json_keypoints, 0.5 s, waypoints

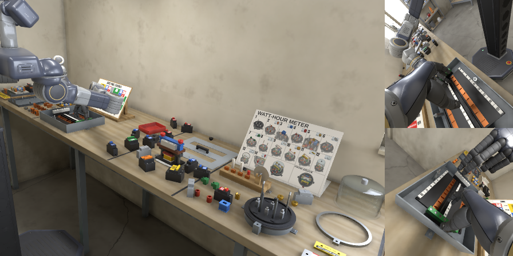R 447 180 59, 2 5 -100, -13 99 5, 64, tips 13 15 127, 24 94 125, 6 94 125, -10 41 66, -21 39 59. L 403 299 151, 0 0 -100, 22 98 0, 80, tips 15 1 124, 23 -94 126, 7 -94 125, -10 -40 66, -21 -39 60. Base. Camera -472 -1333 658, 76 56 -34, 62 -78 9
{"right": {"points": [444.0, 174.1, 179.0, 451.9, 138.4, 57.3, 441.5, 221.4, 61.1], "thumb": [13.3, 15.2, 127.0], "index": [23.9, 93.8, 125.4], "middle": [6.3, 94.0, 125.2], "ring": [-9.7, 40.5, 65.7], "little": [-21.4, 39.1, 59.4]}, "left": {"points": [403.1, 299.3, 270.9, 413.7, 348.0, 150.9, 391.7, 250.4, 151.0], "thumb": [15.3, 0.7, 124.3], "index": [23.5, -94.4, 125.6], "middle": [6.6, -94.2, 125.1], "ring": [-9.7, -40.2, 66.0], "little": [-21.0, -39.3, 59.8]}, "base": [0.0, 0.0, 0.000]}

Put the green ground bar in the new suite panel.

{"right": {"points": [449.1, 138.6, 236.9, 455.5, 84.3, 115.4, 448.0, 199.9, 118.6], "thumb": [21.0, -16.1, 120.1], "index": [24.0, 94.0, 125.4], "middle": [6.2, 94.0, 125.0], "ring": [-9.7, 40.7, 65.5], "little": [-20.9, 39.2, 58.6]}, "left": {"points": [403.4, 290.9, 272.1, 414.0, 339.5, 152.1, 392.1, 242.5, 152.0], "thumb": [15.1, 0.0, 124.2], "index": [23.4, -94.4, 125.6], "middle": [6.9, -94.3, 125.0], "little": [-21.6, -39.2, 59.3]}, "base": [0.1, -0.9, -0.004]}
